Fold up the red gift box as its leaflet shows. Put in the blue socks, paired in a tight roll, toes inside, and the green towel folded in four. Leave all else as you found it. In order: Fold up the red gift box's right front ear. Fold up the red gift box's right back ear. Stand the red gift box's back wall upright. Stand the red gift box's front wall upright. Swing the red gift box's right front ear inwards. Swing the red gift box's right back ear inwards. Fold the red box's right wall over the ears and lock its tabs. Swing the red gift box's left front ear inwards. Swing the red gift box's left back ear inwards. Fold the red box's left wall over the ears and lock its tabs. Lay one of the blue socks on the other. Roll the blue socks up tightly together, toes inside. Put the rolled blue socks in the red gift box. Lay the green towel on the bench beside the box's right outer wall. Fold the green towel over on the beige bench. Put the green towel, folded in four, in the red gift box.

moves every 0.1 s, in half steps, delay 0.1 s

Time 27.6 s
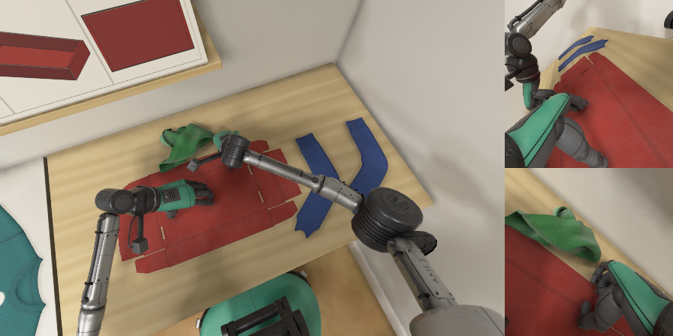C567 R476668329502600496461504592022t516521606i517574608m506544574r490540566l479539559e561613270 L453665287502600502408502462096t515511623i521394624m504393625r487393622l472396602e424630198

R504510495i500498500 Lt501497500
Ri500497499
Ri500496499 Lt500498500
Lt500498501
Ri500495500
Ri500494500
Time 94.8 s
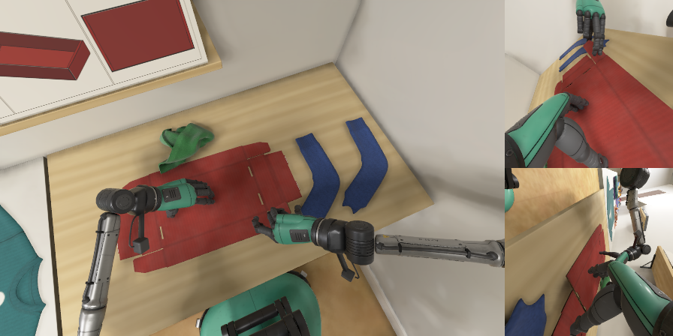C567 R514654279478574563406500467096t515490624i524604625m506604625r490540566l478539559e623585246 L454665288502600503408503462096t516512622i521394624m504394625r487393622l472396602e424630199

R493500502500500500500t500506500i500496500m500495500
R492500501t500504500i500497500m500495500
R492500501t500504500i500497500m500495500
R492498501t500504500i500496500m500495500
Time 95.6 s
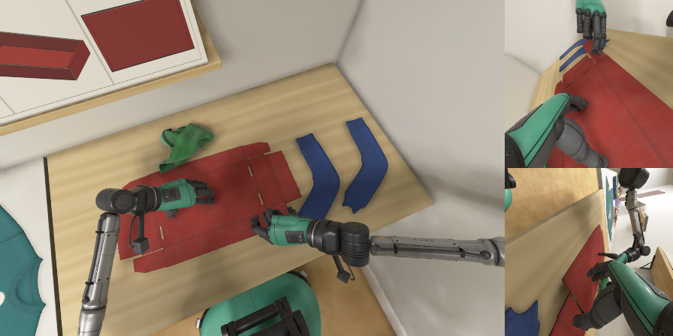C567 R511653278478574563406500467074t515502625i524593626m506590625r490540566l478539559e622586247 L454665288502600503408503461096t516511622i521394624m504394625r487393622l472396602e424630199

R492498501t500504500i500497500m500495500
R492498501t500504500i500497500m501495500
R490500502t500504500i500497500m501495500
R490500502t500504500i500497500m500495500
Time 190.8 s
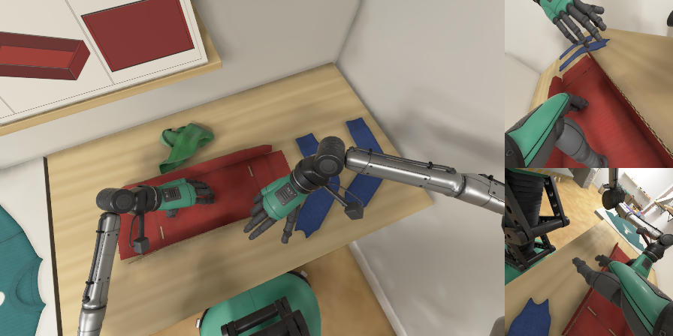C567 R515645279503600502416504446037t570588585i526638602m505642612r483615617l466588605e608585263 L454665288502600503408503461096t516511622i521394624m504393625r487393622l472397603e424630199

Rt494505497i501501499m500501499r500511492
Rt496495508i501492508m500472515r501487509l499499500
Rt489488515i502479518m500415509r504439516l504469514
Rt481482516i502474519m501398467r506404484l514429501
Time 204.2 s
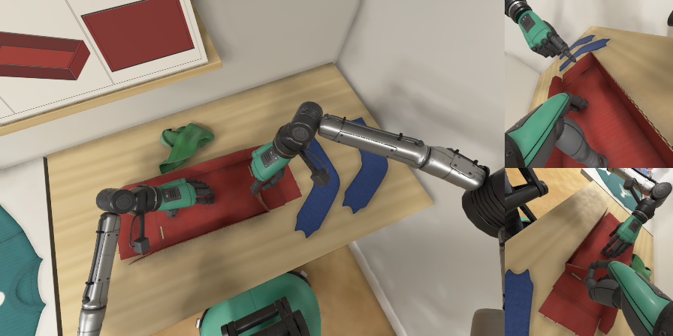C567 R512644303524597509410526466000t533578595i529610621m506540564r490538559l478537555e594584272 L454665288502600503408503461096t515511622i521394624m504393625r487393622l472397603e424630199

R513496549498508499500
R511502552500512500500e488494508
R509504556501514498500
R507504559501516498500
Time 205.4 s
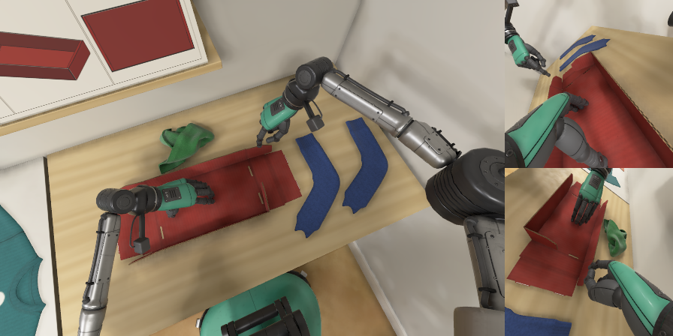C567 R517645336526597502404526491000t533578595i528610621m506540564r490538559l478537555e581585277 L454665288502600503408503461096t515511623i521394624m504394625r487393622l472397603e424630199

R493532544500500500500
R495540527
R498540511
R500534503e497506500
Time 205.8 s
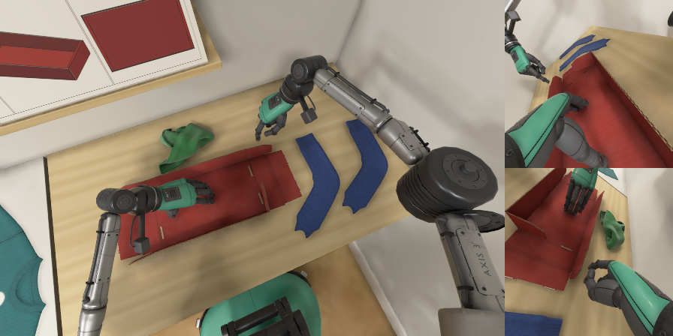C567 R516651343526597502404526492000t533578595i528610621m506540564r490538559l478537555e571587279 L454665288502600503408503461096t515511623i521394624m504394625r487393622l472397603e424630199

R500522500
hold
hold
R499504504
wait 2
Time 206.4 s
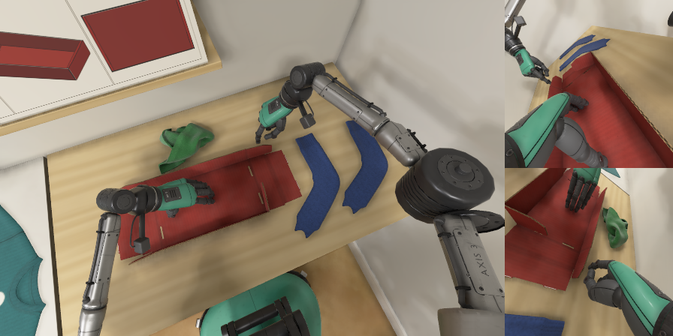C567 R516655343526597502404526492000t533578595i528610621m506540564r490538559l478537555e571588279 L454665288502600503408503461096t515511623i521394624m504394625r487393622l472397603e424630199

hold
R504504495
R511504488
R514502481
R513500476
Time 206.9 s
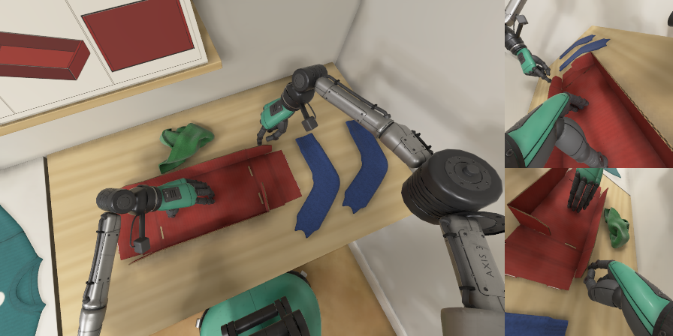C567 R517655341526597503404526492000t533578595i528610621m506540564r490538559l478537555e573588279 L454665288502600503408503461096t515511623i521394624m504394625r487393622l472397603e424630199

R510498474
R507498471
R501496472
R498498472
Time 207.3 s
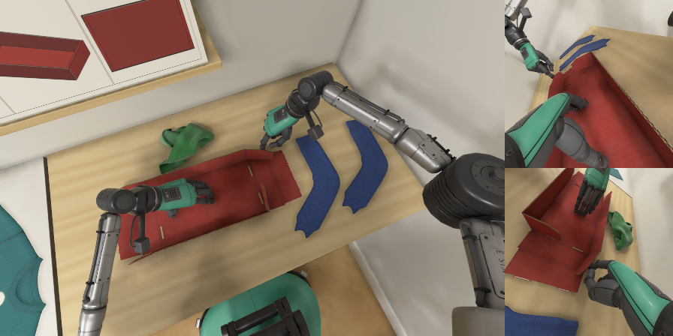C567 R520654334526597503404526492000t533578595i528610621m506540564r490538559l478537555e582588277 L454665288502600503408503461096t515511623i521394624m504394625r487393622l472397603e424630199

R492498472
R490498472
R484498473
R481500476i501499500
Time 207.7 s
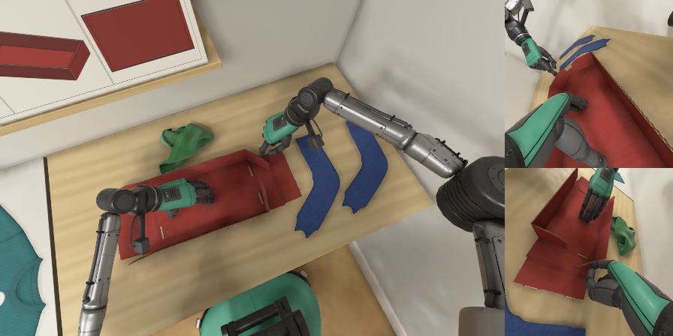C567 R518653328526597502404526492000t533578595i528610621m506540564r490538559l478537555e587587275 L454665288502600503408503461096t515511623i521394624m504394625r487393622l472397603e424630199

R477500477
R475500480e499492502
R471500485
R468500488500500500500
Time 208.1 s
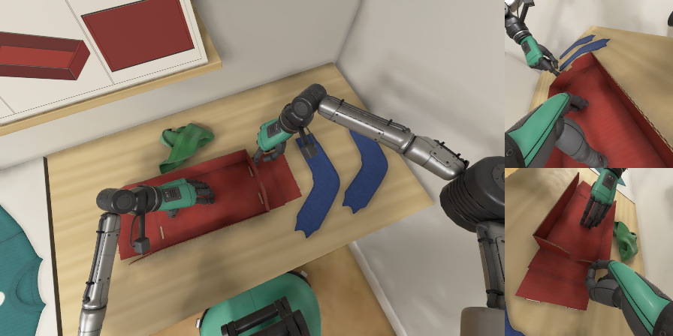C567 R514652323526597502404526492000t533578595i529609622m506540564r490538559l478537555e588587275 L454665288502600503408503461096t515511623i521394624m504394625r487393622l472397603e424630199

R465504491i500501500 Lm501505502
R464504495
R465504501i500502499
R465504504
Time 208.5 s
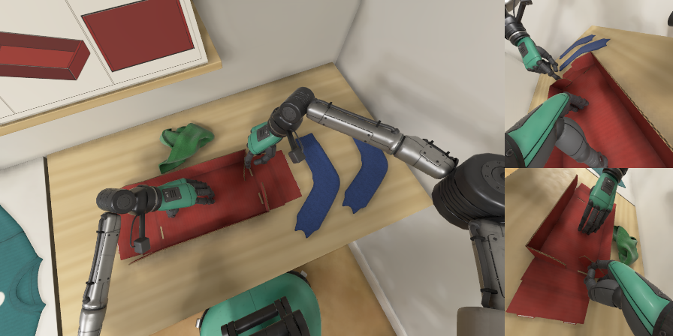C567 R508652321526597502404526492000t533578595i529609622m506540564r490538559l478537555e584587276 L454665288502600503408503461096t515511623i521394624m504394625r487393622l472397603e424630199

R465504509
R465506512
R466506518
R469506521
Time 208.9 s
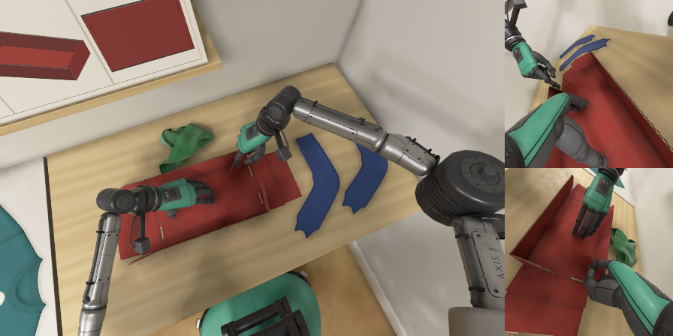C567 R501653322526597502404526492000t533578595i529610621m506540564r490538559l478537555e578587278 L454665288502600503408503461096t515511623i521394624m504394625r487393622l472397603e424630199

R477504517
R487504512i500501500 Lm501506503
hold
R498504506
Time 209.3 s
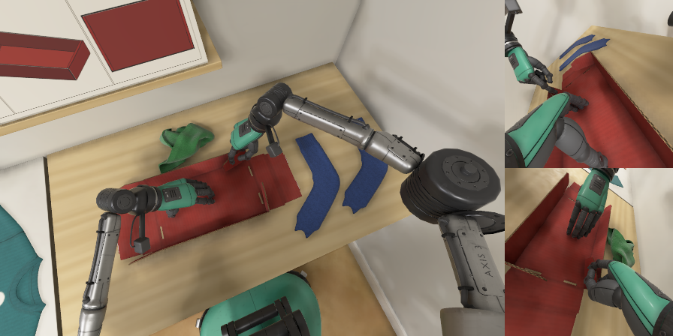C567 R497653324526597502404526492000t533578595i529610621m506540564r490538559l478537555e573588279 L454665288502600503408503461096t515511623i521394624m504394625r487393622l472397603e424630199

hold
Lt498497500
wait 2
Ri499500500 Lm501506502
R500504503
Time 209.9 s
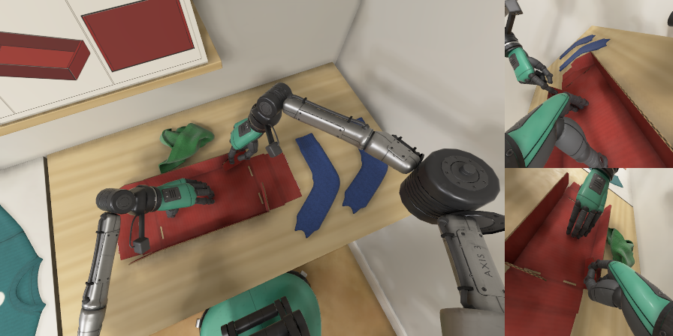C567 R497653324525597502404526492000t533578595i529611621m506540564r490538559l478537555e572588279 L454665288502600503408503461096t515510622i521394624m504393625r487393622l472397603e424630199

Ri499499500
hold
hold
hold
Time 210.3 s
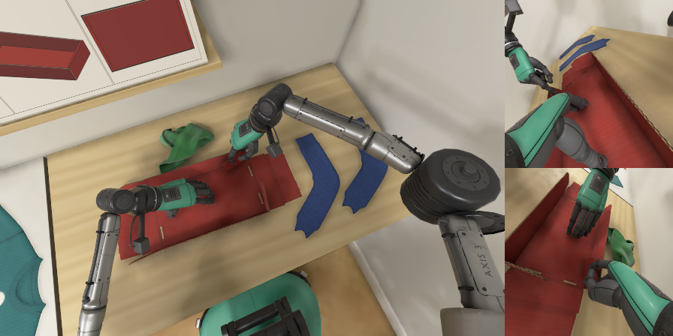C567 R497653324525597502404526492000t533578595i529610621m506540564r490538559l478537555e573588279 L454665288502600503408503461096t515511622i521394624m504393625r487393622l472397603e424630199

R506498500
R512492495i500500501
R521484492
R523478489
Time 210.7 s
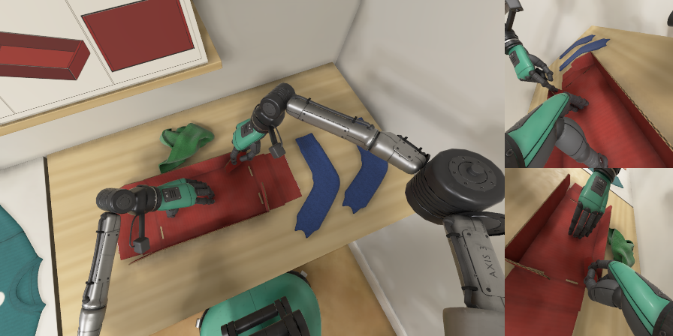C567 R499652323525597503404526492000t533578595i529610622m506540564r490538559l478537555e575588278 L454665288502600503408503461096t515511622i521394624m504393625r487393622l472397603e424630199

R525474490
R525472490i500500499e532480494
R524470491 Lm500507502
R521470494i500501499
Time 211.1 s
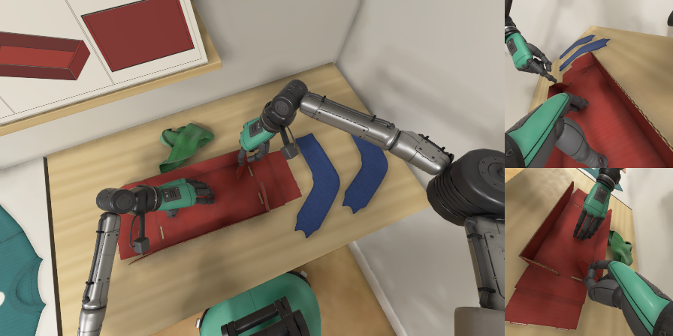C567 R504646320525597503404526492000t533578595i529609622m506540564r490538559l478537555e582585277 L454665288502600503408503461096t515511622i521394624m504393625r487393622l472397603e424630199

R515474498
R511482499
R504492501 Lm501507503
hold
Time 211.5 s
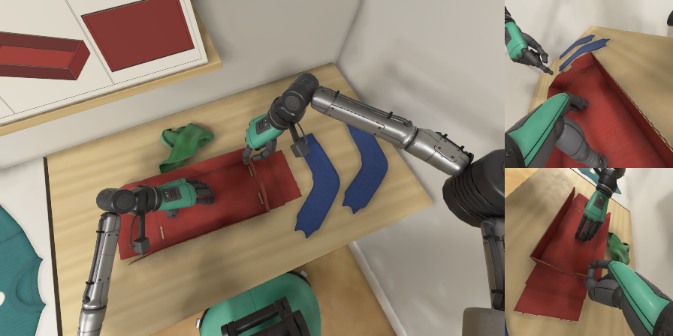C567 R508641319525597503404525492000t533578595i529610621m506540564r490538559l478537555e586582276 L454665288502600503408503461096t515511622i521394624m504393625r487393622l472397603e424629199

hold
hold
hold
hold
hold
hold
hold
hold
hold
Lt498497501
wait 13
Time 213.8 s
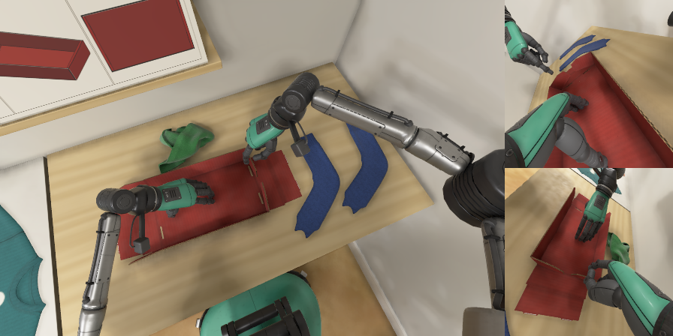C567 R508641319526597502404526492000t533578595i529610621m506540564r490538559l478537555e586582276 L454665288502600503408503461096t515511623i521394624m504394625r487393622l472397603e424629199

Lm501506502
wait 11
Rt500496505i499500501
Rt497477521i494499501m500501502r500500501
Rt492449530i491497502m501501505r500501503l501501501
Rt488427524i491496502m501502508r500500503l501501503
Rt485434509i492496502r500502505
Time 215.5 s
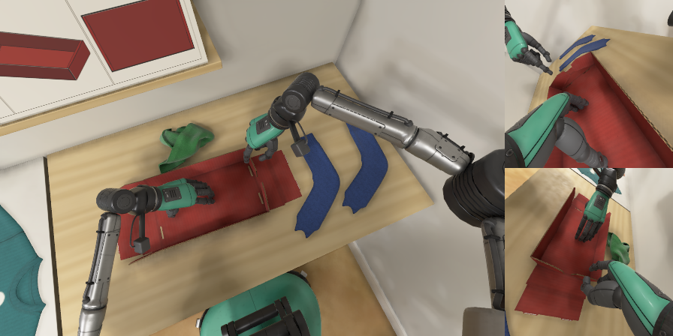C567 R508641319526597502404526492003t531556615i523609622m506541566r490538560l478537555e586582276 L454665288502600503408503461096t515511623i521394624m504394625r487393622l472397603e424629199

Rt488457498i495497501m500502505r500501504
Rt494480495l500500501
Rt498492498l501500501
Ri500501500r500501501l501501501
